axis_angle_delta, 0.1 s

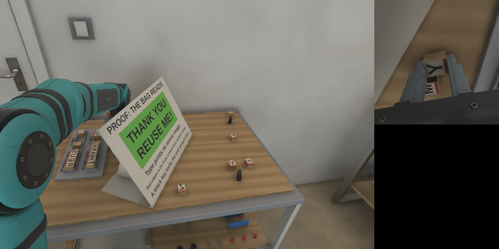R 780 -58 40, 0 0 -100, -39 92 0, 29. Camera 47 -225 631, 82 -11 -56, -9 -99 5

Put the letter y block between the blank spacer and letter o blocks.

position: 0.6 2.0 4.3; rotation: 0.06 -0.12 -0.99 3.5; gripper: 2.0
